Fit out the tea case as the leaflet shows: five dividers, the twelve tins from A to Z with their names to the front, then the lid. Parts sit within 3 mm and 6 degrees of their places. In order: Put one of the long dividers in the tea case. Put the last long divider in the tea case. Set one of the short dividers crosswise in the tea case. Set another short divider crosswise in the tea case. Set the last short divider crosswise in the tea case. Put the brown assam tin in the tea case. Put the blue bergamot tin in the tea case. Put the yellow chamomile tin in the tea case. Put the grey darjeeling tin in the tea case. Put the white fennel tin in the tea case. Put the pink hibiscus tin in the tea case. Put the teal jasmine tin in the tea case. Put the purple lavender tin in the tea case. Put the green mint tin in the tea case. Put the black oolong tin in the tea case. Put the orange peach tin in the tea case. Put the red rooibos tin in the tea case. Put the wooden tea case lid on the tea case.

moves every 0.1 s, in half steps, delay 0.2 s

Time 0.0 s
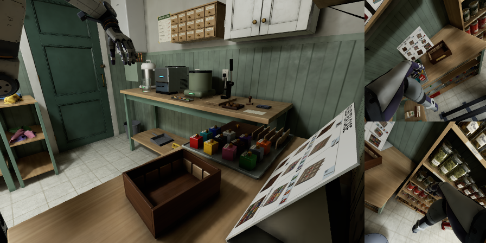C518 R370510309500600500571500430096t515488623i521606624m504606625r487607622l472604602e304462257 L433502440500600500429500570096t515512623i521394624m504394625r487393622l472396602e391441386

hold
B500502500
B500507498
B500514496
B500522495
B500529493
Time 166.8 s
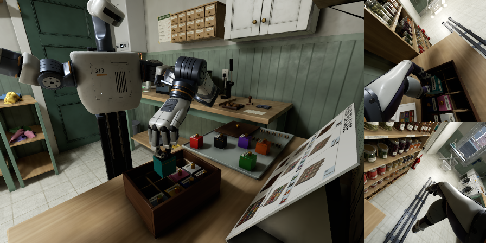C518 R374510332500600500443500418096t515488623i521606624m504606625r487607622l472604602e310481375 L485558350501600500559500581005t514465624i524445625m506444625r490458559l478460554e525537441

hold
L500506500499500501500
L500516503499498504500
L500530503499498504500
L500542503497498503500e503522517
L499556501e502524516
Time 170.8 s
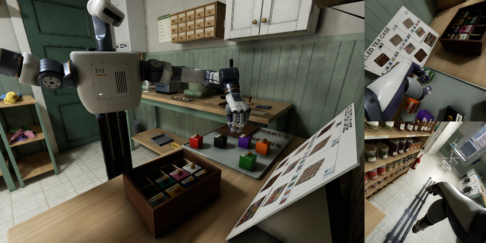C518 R374509332500600500443500418096t515488623i521606624m504606625r487607622l472604602e310481375 L551566412499600499477501597016t515469624i524438625m506438625r490460566l479461559e539522520

L571538568500474500500
L553538548501480499500
L533530529501488499500
L516516512500494500500
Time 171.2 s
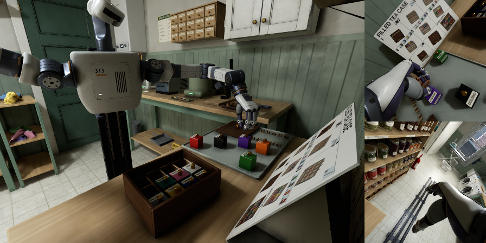C518 R374509332500600500443500418096t515488623i521606624m504606625r487607622l472604602e310481375 L567571427500600499458501591016t515469624i524438625m506438625r490460566l479461559e536514529

hold
hold
hold
hold
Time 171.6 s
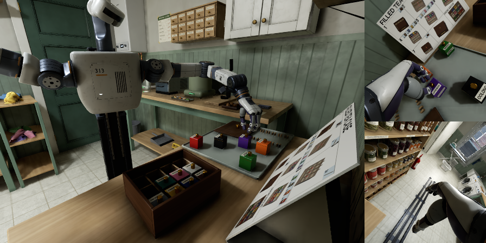C518 R374510332500600500443500418096t515488623i521606624m504606625r487607622l472604602e310481375 L570574430500600499454500589016t515469624i524438625m506438625r490460566l479461559e536513530

L499506499
L499512499
L497522500
L500528500t500496500i500505500m500504500
L500526500
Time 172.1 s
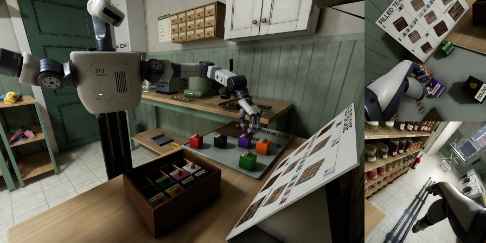C518 R374510332500600500443500418096t515488623i521606624m504606625r487607622l472604602e310481375 L570576429500600499454500589016t515469624i524438625m506438625r490460566l479461559e536514529

L500518500i500505500m501505500
Lt500496500i500505500m501505500
Lm500505500
Lt500499499i499501499m500501499
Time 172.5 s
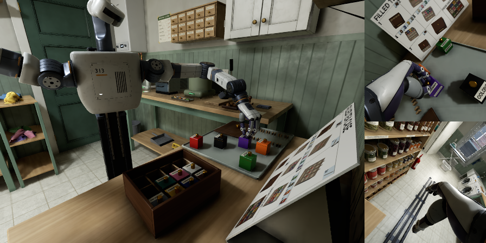C518 R374510332500600500443500418096t515488623i521606624m504606625r487607622l472604602e310481375 L570580429500600499454500589007t515465624i524443626m507443625r490460566l479461559e536515529

L500502500t501495498i499502498m499501498r500499498l500499499
Li499502499r500500497l500500497
Li499503499m500502499
Lt501495499r500500497l501500497
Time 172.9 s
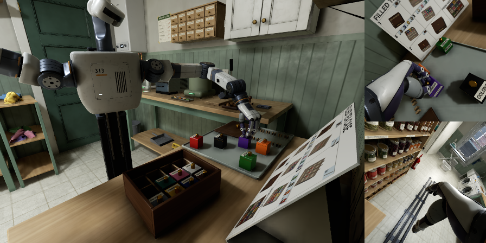C518 R374510332500600500443500418096t515488623i521606624m504606625r487607622l472604602e310481375 L570581429500600500454500589006t515465624i524443625m506443624r491460564l479461558e536515529

L500492500t501497499i500503499m500502500
L500478500r499499498
L500452500l500499499
L500422500m500501500
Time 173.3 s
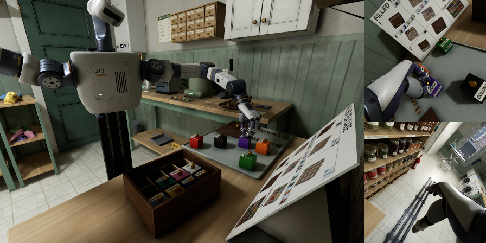C518 R374510332500600500443500418096t515488623i521606624m504606625r487607622l472604602e310481375 L570579429500600499454500589006t515465624i524444625m506444625r490460561l479461555e536514529

L496400496
L487394488t500495499
L471414472m500502499r500499499
L452442454501502501500
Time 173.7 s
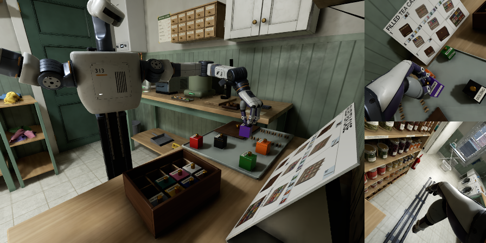C518 R373509332500600500443500418096t515488623i521606624m504606625r487607622l472604602e310481375 L569561429500600499454501589006t515465624i524444625m506444625r490459561l479460555e535512530

L433470439501504501500r500499499l500500499
L422488428500506500500t500495499r500500499e524546434
L415496421500506500500
L415498419500506500500
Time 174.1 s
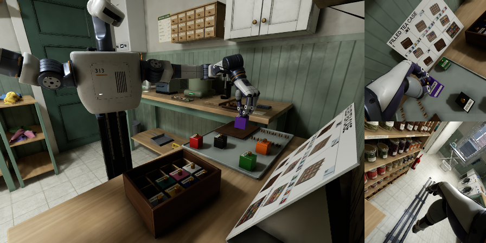C518 R374510332500600500443500418096t515488623i521606624m504606625r487607622l472604602e310481375 L557553418499600500456500590005t515464624i524444625m506444625r490458560l478460554e539520521

L415500421500506500500
L415500421
L415500421500504500500
L415500421500506500500
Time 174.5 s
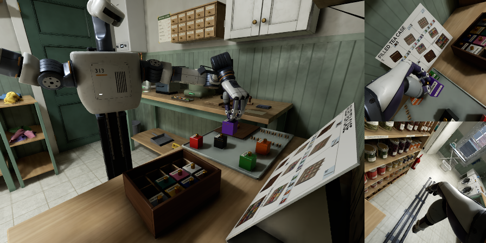C518 R374509332500600500443500418096t515488623i521606624m504606625r487607622l472604602e310481375 L539553402500600500459500591005t515464624i524444625m506444625r490459559l478460554e542530502

L415500421500506500500
L415500421500506500500
L415500421
L416500423500504500500e476508397
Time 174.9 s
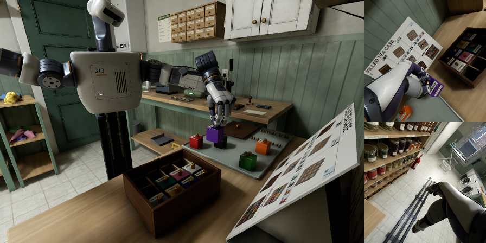C518 R374509332500600500443500418096t515488623i521606624m504606625r487607622l472604602e310481375 L522553386500600500463500593005t515464624i524444625m506444625r490459559l478460554e541537480

L416500423500506500500
L416500423499506499500
L413500423497504500500
L415498424499504501500
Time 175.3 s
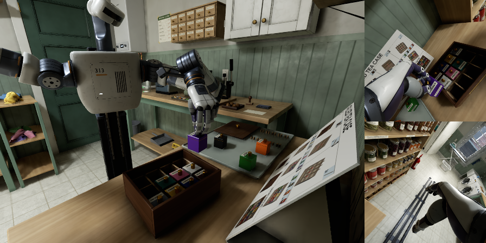C518 R374509332500600500443500418096t515488623i521606624m504606625r487607622l472604602e310481375 L505553370500600500466500594005t515464624i524444625m506444625r490459559l478460554e535538459

L416502423500506500500
L415504421500506500500
L419512426499504499500
L428520434497504500500e448498439
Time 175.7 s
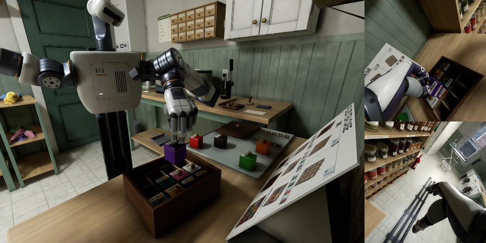C518 R374510332500600500443500418096t515488623i521606624m504606625r487607622l472604602e310481375 L488553354500600500469500595005t515464624i524444625m506444625r490459559l478460554e524538441

L442522448e458498454
L461518466500502500500
L480510481
L493504493
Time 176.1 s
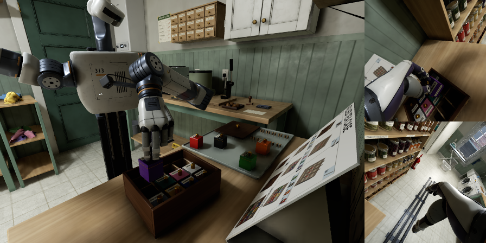C518 R373510332500600500443500418096t515488623i521606624m504606625r487607622l472604602e310481375 L476557343500600500471500596005t515464624i524444625m506444625r490459559l478460554e515538431

hold
hold
hold
hold
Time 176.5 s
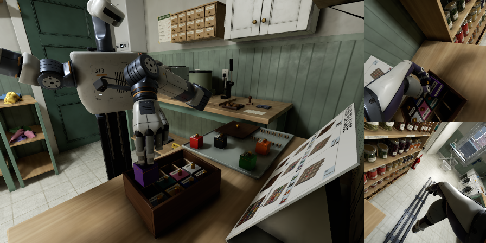C518 R374509332500600500443500418096t515488623i521606624m504606625r487607622l472604602e310481375 L475558342500600500471500596005t515464624i524444625m506444625r490459559l478460554e514538430

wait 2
L501506501499504501500
L501514501499508501500
L501530501500510500500
L501542501500510500500
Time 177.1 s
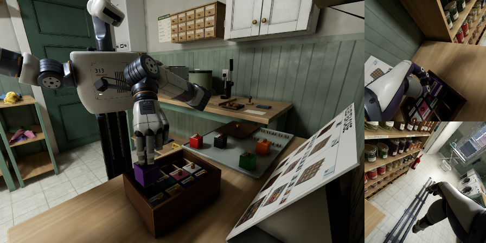C518 R373510332500600500443500418096t515488623i521606624m504606625r487607622l472604602e310481375 L475559343499600499473500596005t515464624i524444625m506444625r490459559l478460554e515539431

L501556501
L500562500
L500560500
L500550500
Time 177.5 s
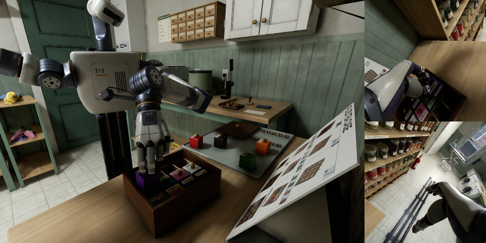C518 R374510332500600500443500418096t515488623i521606624m504606625r487607622l472604602e310481375 L475568343499600499478500598005t515464624i524444625m506444625r490459559l478460554e515544434

L500536500
L499522501
L500510500
L500504500
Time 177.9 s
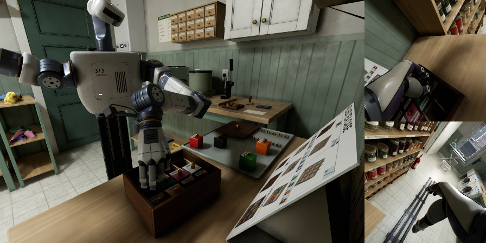C518 R374510332500600500443500418096t515488623i521606624m504606625r487607622l472604602e310481375 L475577343499600499478500598005t515464624i524444625m506444625r490459559l478460554e514548435

hold
hold
hold
Lt499497499i499501499m500501499
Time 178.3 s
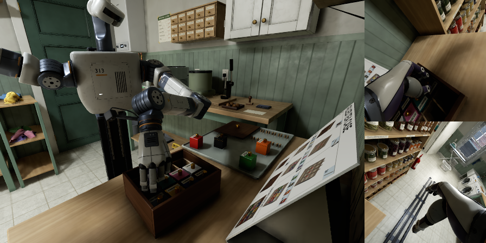C518 R374510332500600500443500418096t515488623i521606624m504606625r487607622l472604602e310481375 L475578343499600499478501598005t515464624i524444625m506444625r490459559l478460554e514549436

L500498500t500499500i500501500m500501500
L500496500t500502500i500498500m500498500
L500492500t500503500i500498500m500498500
L500476500t500502500m500498500
L503460503
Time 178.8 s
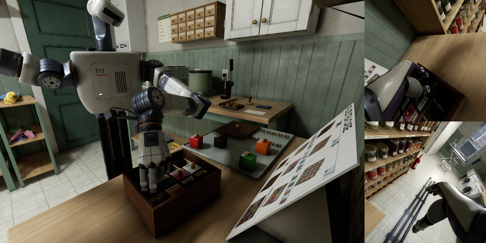C518 R374510332500600500443500418096t515488623i521606624m504606625r487607622l472604602e310481375 L475578343499600499478501598008t515466624i524442625m506442625r490459559l478460554e514548436

L514446508i500498500m500498500r500500502l500500502e517470500
L532444516t500502500i500496500m500496500r500499503l500500503
L556460531r500500504l500500503
L576484542r500500502
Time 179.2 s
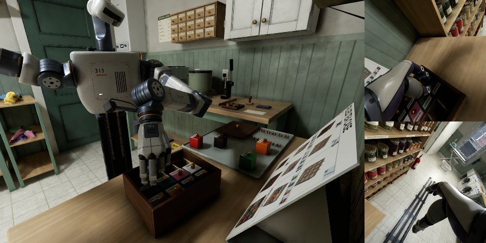C518 R373510332500600500443500418096t515488623i521606624m504606625r487607622l472604602e310481375 L477569344499600499478501598012t515467624i524440625m506440625r490459560l478460555e517544436

L590500550r500500502l500500502
L599500553r500500502
L599500556
L599500556r500501501e547486578
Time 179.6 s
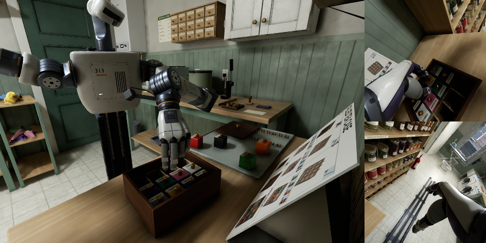C518 R374510332500600500443500418096t515488623i521606624m504606625r487607622l472604602e310481375 L492566352499600499478501598016t514469624i524437625m506437625r490458564l478460558e527543448

L599500556r500501501l501501501
L600500554
L597502554
L600500554501498499500
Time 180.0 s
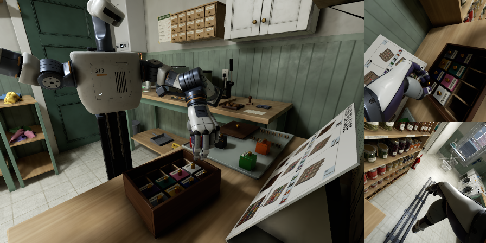C518 R374510332500600500443500418096t515488623i521606624m504606625r487607622l472604602e310481375 L512566363499600499478501598016t515469624i524437625m506437625r490459565l478460559e536541464

L600500554
L599500553
L600506554
L597516554
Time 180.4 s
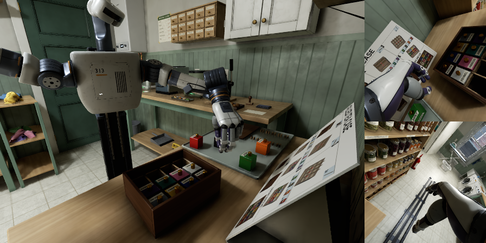C518 R374510332500600500443500418096t515488623i521606624m504606625r487607622l472604602e310481375 L533566374500600499477500597016t515469624i524437625m506437625r490459566l479461559e540539479

L590530550
L577538543
L554534530
L534526519
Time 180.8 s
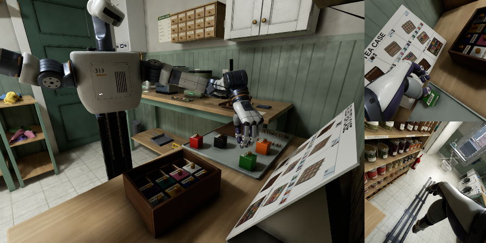C518 R374509332500600500443500418096t515488623i521606624m504606625r487607622l472604602e310481375 L551570385500600500477500597016t515469624i524437625m506437625r490459566l479461559e541538490

L516514510
hold
hold
hold
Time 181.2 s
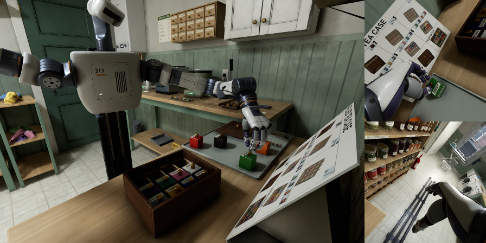C518 R374510332500600500443500418096t515488623i521606624m504606625r487607622l472604602e310481375 L558574388500600500477500597016t515469624i524437625m506437625r490459566l479461559e541538493

hold
L499504499
L500512497e501496499
L500522497
L500526500t500495500i500504500m500505500
L500526500
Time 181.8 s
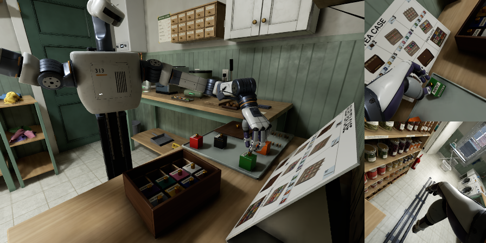C518 R374510332500600500443500418096t515488623i521606624m504606625r487607622l472604602e310481375 L558576388500600500477500597016t515469624i524437625m506437625r490459566l479461559e541538493

L500520500i500505500m500505500
L500510500t500496500i499505500m500505500
Lt501500500i499505500m500505500
Lt501498499i499501499m500501499
